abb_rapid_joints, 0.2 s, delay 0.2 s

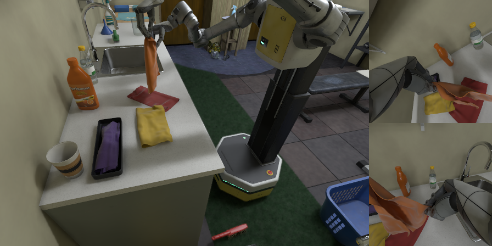R joints 39 41 -26 123 26 -89 97, 687 -194 1142, 34 51 -79, 85 -53 2, 0, tips 17 43 134, 28 52 135, 7 53 136, -11 51 131. L joints 118 26 -98 82 83 -79 92, 730 -52 1252, 1 13 -99, -97 -24 -4, 0, tips 17 -44 136, 25 -57 136, 6 -54 135, -11 -51 131. Torso joints 792. Base. Camera 826 815 1505, -23 -72 -66, -96 28 3
T_ROB_R: MoveAbsJ [39.3,41.1,-26.5,122.9,26.2,-88.9,96.7], vmax, fine, tool0;
T_ROB_R: g_MoveTo 0.0;
T_ROB_R: Set_thumb [17.3,43.4,134.3];
T_ROB_R: Set_index [28.2,51.9,135.0];
T_ROB_R: Set_middle [6.6,53.5,135.7];
T_ROB_R: Set_ring [-11.2,51.3,131.4];
T_ROB_L: MoveAbsJ [117.6,25.9,-98.4,82.1,82.6,-79.5,91.9], vmax, fine, tool0;
T_ROB_L: g_MoveTo 0.0;
T_ROB_L: Set_thumb [17.4,-44.3,135.5];
T_ROB_L: Set_index [25.3,-56.7,136.5];
T_ROB_L: Set_middle [5.8,-53.6,134.9];
T_ROB_L: Set_ring [-11.3,-51.4,130.9];
Set_torso [792.5];
Set_base [0.0,0.0,0.0];

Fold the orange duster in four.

T_ROB_R: MoveAbsJ [42.9,48.5,-23.4,118.4,41.4,-83.7,79.5], vmax, fine, tool0;
T_ROB_R: Set_thumb [19.2,64.7,125.7];
T_ROB_R: Set_index [21.7,40.2,129.5];
T_ROB_R: Set_middle [5.6,47.3,132.1];
T_ROB_L: MoveAbsJ [116.0,27.1,-97.0,84.6,80.2,-74.5,88.4], vmax, fine, tool0;
T_ROB_L: Set_thumb [20.1,-68.8,125.6];
T_ROB_L: Set_index [21.6,-41.3,130.5];
T_ROB_L: Set_middle [5.9,-49.7,132.2];
T_ROB_L: Set_ring [-11.3,-51.8,130.9];
Set_base [-0.1,0.0,0.0];
